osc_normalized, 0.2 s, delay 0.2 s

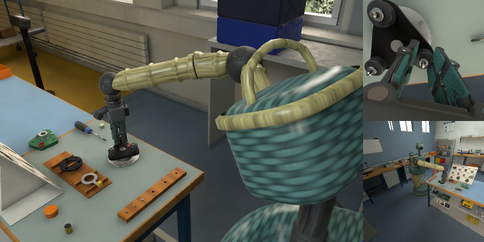R 859 -386 70, 0 0 -100, 85 -52 0, 27. Base. Camera 6 331 805, 51 -68 -53, -81 -58 -3

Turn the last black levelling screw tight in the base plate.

[0.000, 0.000, 0.000, 0.001, -0.004, -0.635, 1.00, 0.000, 0.000, 0.000]
